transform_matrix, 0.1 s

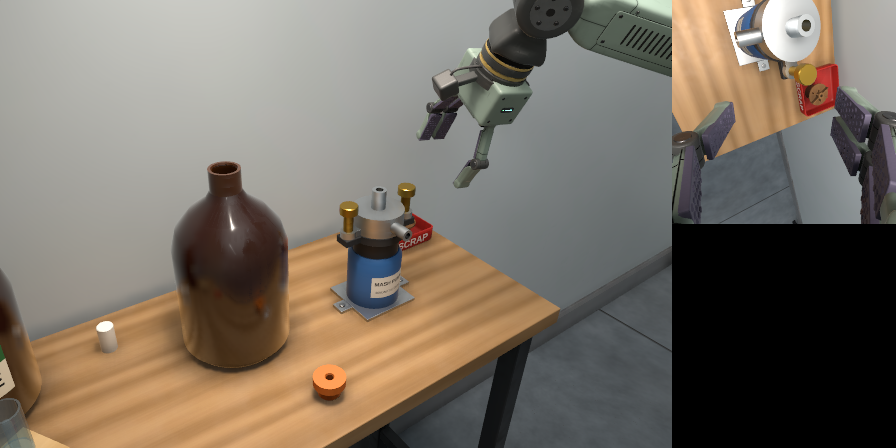R 693 95 267, 41 13 -90, 91 7 42, 80. Base. Camera 50 493 584, 81 -30 -51, -33 -94 3
matrix: -0.120 0.906 0.406 0.693 0.989 0.072 0.131 0.095 0.089 0.417 -0.905 0.267; gripper: 0.080
base: 0.000 0.000 0.000

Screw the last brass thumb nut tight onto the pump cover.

matrix: -0.230 0.843 0.486 0.675 0.972 0.173 0.160 0.088 0.051 0.509 -0.859 0.273
